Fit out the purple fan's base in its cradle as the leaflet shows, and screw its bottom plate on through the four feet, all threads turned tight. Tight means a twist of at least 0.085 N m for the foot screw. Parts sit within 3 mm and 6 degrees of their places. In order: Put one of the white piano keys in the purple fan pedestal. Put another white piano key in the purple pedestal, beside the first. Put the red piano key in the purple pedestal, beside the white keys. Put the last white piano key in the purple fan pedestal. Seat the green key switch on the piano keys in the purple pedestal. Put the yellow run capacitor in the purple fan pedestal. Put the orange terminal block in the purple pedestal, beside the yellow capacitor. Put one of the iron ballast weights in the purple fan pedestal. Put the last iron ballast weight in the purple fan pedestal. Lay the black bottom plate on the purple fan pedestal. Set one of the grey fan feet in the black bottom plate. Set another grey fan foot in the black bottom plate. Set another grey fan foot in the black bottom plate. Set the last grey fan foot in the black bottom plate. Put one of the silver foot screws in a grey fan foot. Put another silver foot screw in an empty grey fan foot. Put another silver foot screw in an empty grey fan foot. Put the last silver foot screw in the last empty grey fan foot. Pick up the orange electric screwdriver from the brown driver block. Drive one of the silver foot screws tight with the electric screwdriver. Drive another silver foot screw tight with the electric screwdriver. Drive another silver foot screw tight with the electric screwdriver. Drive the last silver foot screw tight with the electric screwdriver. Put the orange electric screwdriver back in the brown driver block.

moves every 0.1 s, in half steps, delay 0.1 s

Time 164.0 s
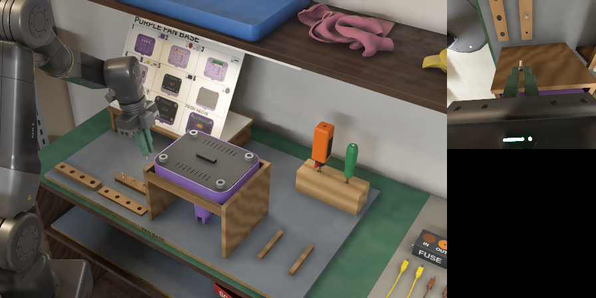C538 R446732553518598488556499583008e399614503

R537420445
R539434443
R537458451500502500500
R532482463
R518506478
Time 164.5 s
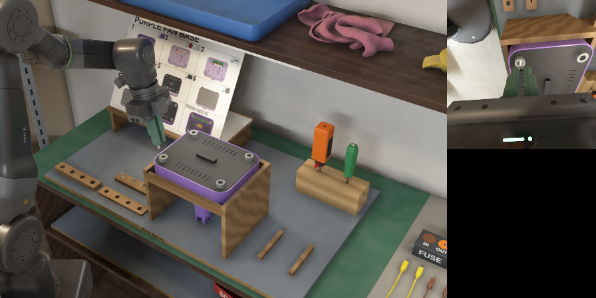C538 R456715539517598489557499582008e398607485

R507520491
R500516496
hold
hold
hold
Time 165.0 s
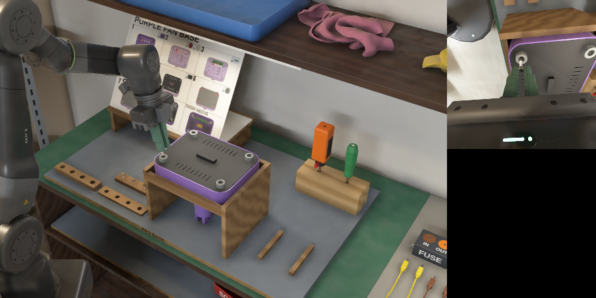C538 R458718537517598488557500582008e399608485

R500500502
R502502504
R502514502
R500526500
R498526500
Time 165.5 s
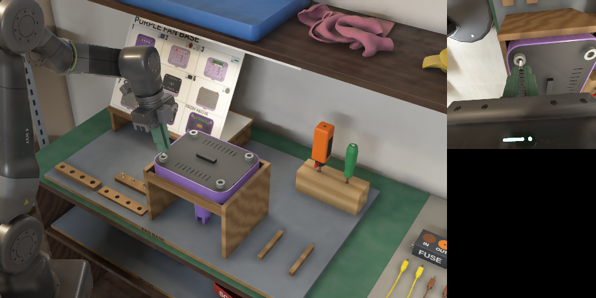C538 R458720538518598488557500582008e400608487

R498520500
R498518498
R498512498
hold
hold
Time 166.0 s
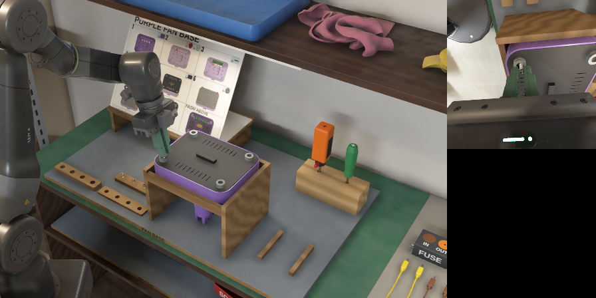C538 R458723538518598488557499582008e401609489

R498496500500500502500
R498486500
R500478498
R500478498
R498486498
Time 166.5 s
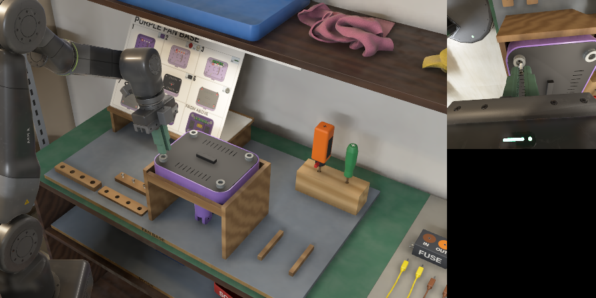C538 R458720538517598488557500582008e400609487

R498494500
hold
hold
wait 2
R496498498496500496500
R496500498495500493500
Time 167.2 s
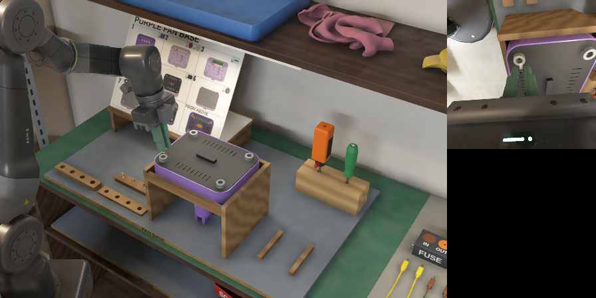C538 R458719538517598488557500582008e400608487

R496510500494500495500
R498520498
R498522498
R498518498
R498510498
